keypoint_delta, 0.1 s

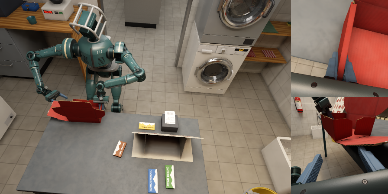R -635 1168 920, 91 10 -40, -37 -23 -90, 78. L -295 1155 819, -2 88 -48, -100 0 3, 9. Base. Camera 1194, 3 76 64, 100 -4 0

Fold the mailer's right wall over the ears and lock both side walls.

R520467498494532501505492501 L500503499510500502492500502 B500500500
